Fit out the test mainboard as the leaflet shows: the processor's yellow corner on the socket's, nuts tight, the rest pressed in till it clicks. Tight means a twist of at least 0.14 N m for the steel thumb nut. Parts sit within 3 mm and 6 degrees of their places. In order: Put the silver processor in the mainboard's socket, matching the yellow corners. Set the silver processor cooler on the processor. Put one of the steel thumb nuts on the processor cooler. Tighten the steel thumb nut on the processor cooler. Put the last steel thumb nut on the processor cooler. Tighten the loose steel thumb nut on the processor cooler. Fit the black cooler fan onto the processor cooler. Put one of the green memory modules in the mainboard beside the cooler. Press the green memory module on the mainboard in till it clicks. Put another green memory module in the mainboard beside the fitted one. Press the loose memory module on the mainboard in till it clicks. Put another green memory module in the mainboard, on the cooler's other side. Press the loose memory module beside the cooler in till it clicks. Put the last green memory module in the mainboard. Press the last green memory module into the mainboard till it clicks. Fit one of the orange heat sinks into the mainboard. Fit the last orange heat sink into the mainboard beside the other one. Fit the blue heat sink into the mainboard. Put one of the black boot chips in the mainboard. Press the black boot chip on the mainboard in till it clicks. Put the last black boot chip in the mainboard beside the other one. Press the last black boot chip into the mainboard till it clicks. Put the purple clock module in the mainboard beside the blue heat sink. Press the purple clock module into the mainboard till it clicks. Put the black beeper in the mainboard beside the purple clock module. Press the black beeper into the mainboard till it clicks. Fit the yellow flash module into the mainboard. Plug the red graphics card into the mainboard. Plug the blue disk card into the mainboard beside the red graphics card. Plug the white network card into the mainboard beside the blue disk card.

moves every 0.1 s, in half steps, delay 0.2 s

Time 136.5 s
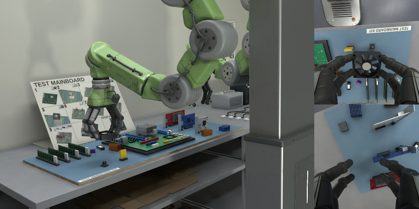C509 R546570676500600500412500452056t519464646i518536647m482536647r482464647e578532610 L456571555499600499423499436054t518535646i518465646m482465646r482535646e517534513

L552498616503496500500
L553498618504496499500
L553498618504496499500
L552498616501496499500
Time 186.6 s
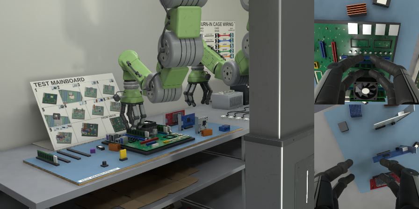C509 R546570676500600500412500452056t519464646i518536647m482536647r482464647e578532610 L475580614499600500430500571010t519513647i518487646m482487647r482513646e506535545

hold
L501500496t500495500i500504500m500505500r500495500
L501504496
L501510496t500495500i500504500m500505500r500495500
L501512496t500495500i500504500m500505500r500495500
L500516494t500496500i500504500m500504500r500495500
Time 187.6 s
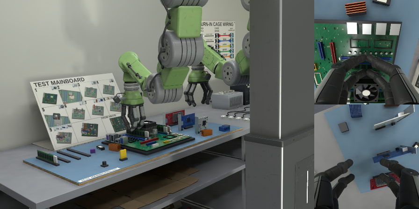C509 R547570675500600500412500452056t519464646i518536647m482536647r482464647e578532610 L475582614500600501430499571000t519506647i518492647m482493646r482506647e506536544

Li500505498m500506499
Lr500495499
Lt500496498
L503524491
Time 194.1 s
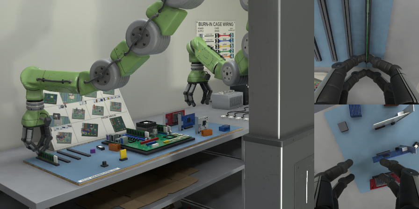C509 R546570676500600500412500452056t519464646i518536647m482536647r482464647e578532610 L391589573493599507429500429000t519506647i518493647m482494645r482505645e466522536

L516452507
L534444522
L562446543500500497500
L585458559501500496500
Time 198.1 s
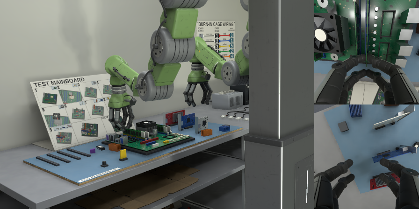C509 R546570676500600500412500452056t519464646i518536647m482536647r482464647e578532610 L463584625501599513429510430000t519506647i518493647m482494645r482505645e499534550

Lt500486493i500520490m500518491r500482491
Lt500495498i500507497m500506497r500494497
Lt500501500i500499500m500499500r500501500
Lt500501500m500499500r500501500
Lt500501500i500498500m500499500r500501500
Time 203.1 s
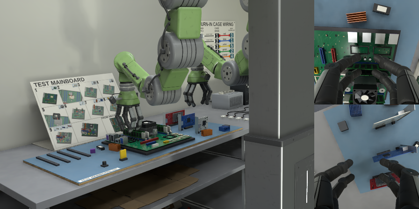C509 R546570676500600500412500452056t519464646i518536647m482536647r482464647e578532610 L471581611500600501427500569035t519526647i518475647m482476647r482525647e505536543

L484492471508420497500
L484496473508416497500
L487498473510416498500
L488498475511416500500
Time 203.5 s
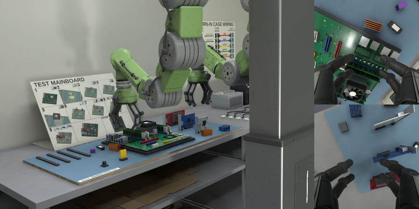C509 R546570676500600500412500452056t519464646i518536647m482536647r482464647e578532610 L469578606501600506404499529055t519536647i518464647m482464647r482536647e505538538

L491500475510416501500
L490500476509416503500
L490500476509416505500
L491498478509416505500
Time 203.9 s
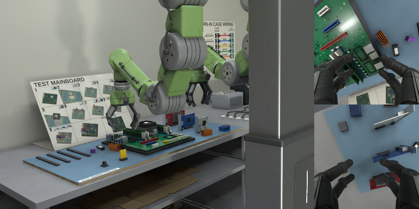C509 R546570676500600500412500452056t519464646i518536647m482536647r482464647e578532610 L466578601496599513405500470056t519536647i518464647m482464647r482536647e508542532

L492500479507416507500
L491500480506416508500
L491500480504416510500
L490500479503416511500
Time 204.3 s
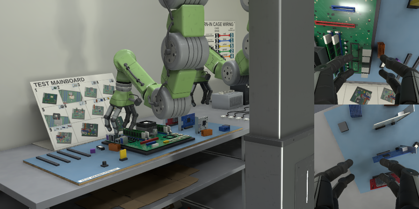C509 R546570676500600500412500452056t519464646i518536647m482536647r482464647e578532610 L464578597484598513439500421056t519536647i518464647m482464647r482536647e511544527

L490502479502416510500
L488504480502416510500
L488506480499416510500
L487508479496416510500
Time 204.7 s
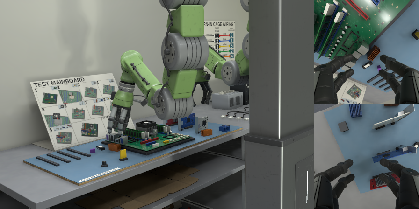C509 R546570676500600500412500452056t519464646i518536647m482536647r482464647e578532610 L461578592472596501494500400056t519536647i518464647m482464647r482536647e512545528

L487510479496418510500
L488514480495426509500
L491518483494436506500
L494520489496454504500
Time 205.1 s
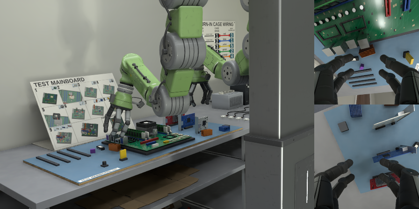C509 R546570676500600500412500452056t519464646i518536647m482536647r482464647e578532610 L458580588470594482552500415056t519536647i518464647m482464647r482536647e510543533

L496518493497470503500
L498514496
L500508497501496501500
L503504497
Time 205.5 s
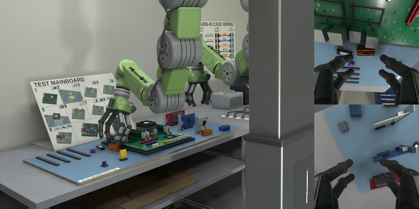C509 R546570676500600500412500452056t519464646i518536647m482536647r482464647e578532610 L457584586476592469579500438056t519536647i518464647m482464647r482536647e507542538

hold
hold
hold
L497506500
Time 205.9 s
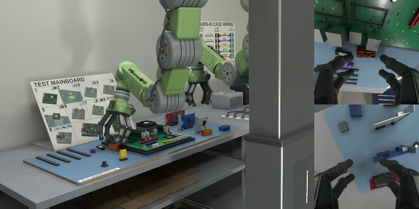C509 R546570676500600500412500452056t519464646i518536647m482536647r482464647e578532610 L457585586476592469580501440056t519536647i518464647m482464647r482536647e507542538

L496514502
L497518500501498499500
L501516499
L500510497500500500500
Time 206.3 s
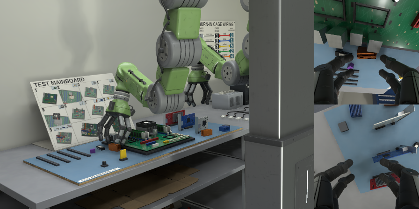C509 R546570676500600500412500452056t519464646i518536647m482536647r482464647e578532610 L456587586476592469580500440056t519536647i518464647m482464647r482536647e507542538

L500504497
hold
hold
hold
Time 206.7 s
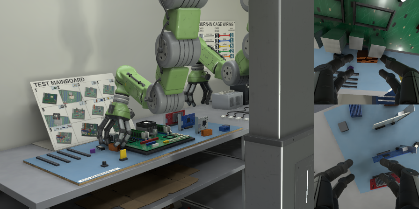C509 R546570676500600500412500452056t519464646i518536647m482536647r482464647e578532610 L456589586477592469580500440056t519536647i518464647m482464647r482536647e507542538

Lt500494500i500506500m500506500r500494500
Lt500489500i500511500m500511500r500489500
Lt500488500i500512500m500512500r500488500
Lt500490500i500511500m500512500r500488500
Lt500494498i500510497m500508497r500491497
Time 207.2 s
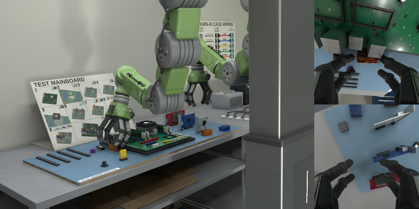C509 R546570676500600500412500452056t519464646i518536647m482536647r482464647e578532610 L456589586477592469580500440046t519530647i518469647m482468647r482532647e507542538

Lt500484494i500525491m500520492r500480492
Lt500474488i500538482m500530484r500470484
Lr500475487
Lt500469487i500541481m500518491r500482491
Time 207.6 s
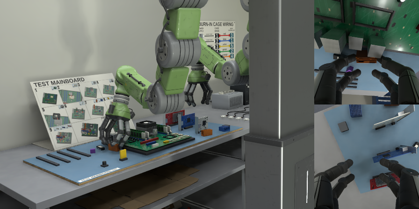C509 R546570676500600500412500452056t519464646i518536647m482536647r482464647e578532610 L456589586477592469580500440039t519527647i518472647m482483644r482517644e507542538

Lt500470488m500516493r500484493
L501496499
L501490499500502500500
L501480499500512500500
L503470497500526500500
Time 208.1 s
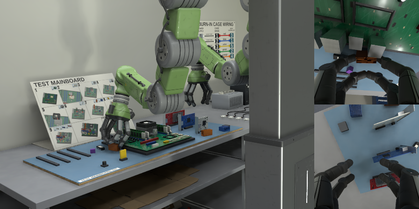C509 R546570676500600500412500452056t519464646i518536647m482536647r482464647e578532610 L456589586477592469580500440037t519526646i518472646m482495640r482505640e507542538

L504462498500544500500
L503454500500562500500
L503450506500576500500t500472489i500540482
L504452510500582500500
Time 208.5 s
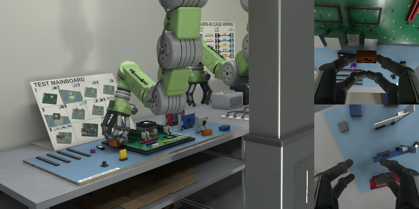C509 R546570676500600500412500452056t519464646i518536647m482536647r482464647e578532610 L457584586471592474568500427037t519526646i518472646m482495640r482505640e509543535

L505458513499586501500
L505464518500586500500
L503470523500586500500
L505476527500588500500
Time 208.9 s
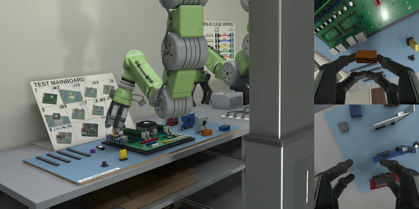C509 R546570676500600500412500452056t519464646i518536647m482536647r482464647e578532610 L457574589462592493517500402037t519526646i518472646m482495640r482505640e512545528

L506482528500588500500
L505486530500586500500
L503490531501586501500
L505496532501588501500
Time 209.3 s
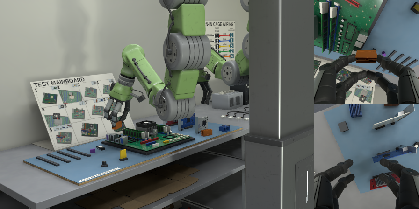C509 R546570676500600500412500452056t519464646i518536647m482536647r482464647e578532610 L458569596465592517456500410037t519526646i518472646m482495640r482505640e514545524

L505500532500588500500
L504502534501588499500
L504506537501588499500m500515492r500485492
L504512537500586500500
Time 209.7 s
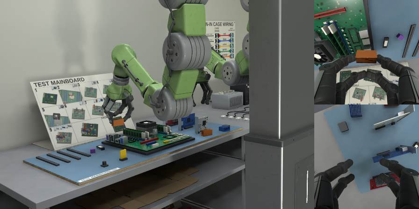C509 R546570676500600500412500452056t519464646i518536647m482536647r482464647e578532610 L460569603482592534412500453037t519526646i518472646m482495640r482505640e511545525

L504518534501586501500
L503526531501588501500
L503534525500584500500
L502540518500574500500
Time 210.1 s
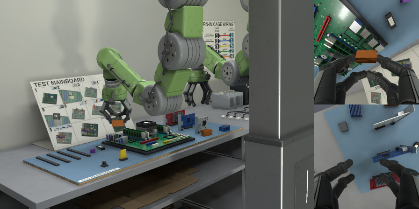C509 R546570676500600500412500452056t519464646i518536647m482536647r482464647e578532610 L461571611505592538401500513037t519526646i518472646m482495640r482505640e503542532

L502538510503560500500
L502530504503542500500
L500522500501526501500
L501512499
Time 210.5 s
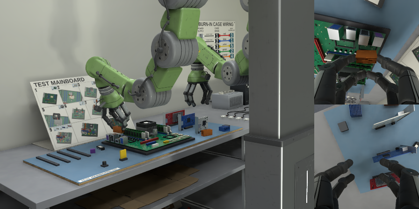C509 R546570676500600500412500452056t519464646i518536647m482536647r482464647e578532610 L462579616525592530422501562037t519526646i518472646m482495640r482505640e496537539

L501506499500504500500
hold
L500500497
hold
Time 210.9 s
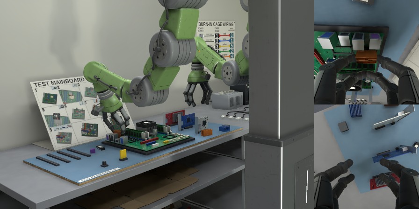C509 R546570676500600500412500452056t519464646i518536647m482536647r482464647e578532610 L462583616528592527430500571037t519526646i518472646m482495640r482505640e494536541

hold
L500500497500500503500
hold
L500502500
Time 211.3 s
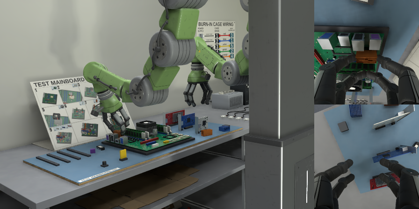C509 R546570676500600500412500452056t519464646i518536647m482536647r482464647e578532610 L462583616528592527430500571037t519526646i518472646m482495640r482505640e494536541

hold
L501504499
L501506496
L501506496
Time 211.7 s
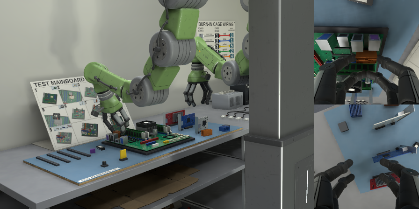C509 R546570676500600500412500452056t519464646i518536647m482536647r482464647e578532610 L462584616527592527430500571037t519526646i518472646m482495640r482505640e494536541

L500504497
hold
hold
hold
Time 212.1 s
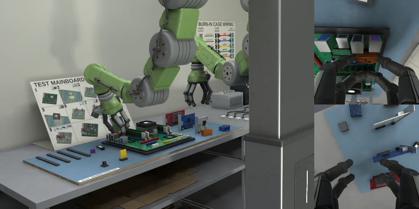C509 R546570676500600500412500452056t519464646i518536647m482536647r482464647e578532610 L462585616527592527430500571037t519526646i518472646m482495640r482505640e495537541

L500506497
L503510497
L503514497
L506518497
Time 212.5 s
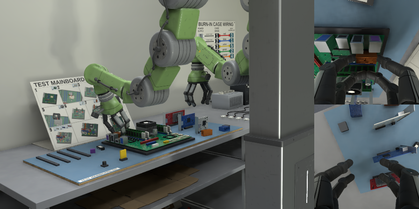C509 R546570676500600500412500452056t519464646i518536647m482536647r482464647e578532610 L462585616527592527430500571037t518526646i518472646m482495640r482505640e495537541

L506522497
L506524497
hold
L506524494
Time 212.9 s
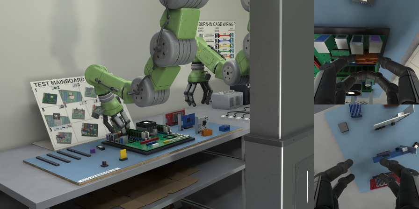C509 R547570675500600500412500452056t519464646i518536647m482536647r482464647e578532610 L462586616527592528430499571037t518526646i518473646m482495640r482505640e495537541

Lt500471488m500516491r500484491
hold
Lt500477492i500532488m500512493r500488493
L504516496t500492498i500512498m500504498r500496498
L503510494t500501500i500500501m500499500r500501500
L501504496t500502500m500499500r500501500
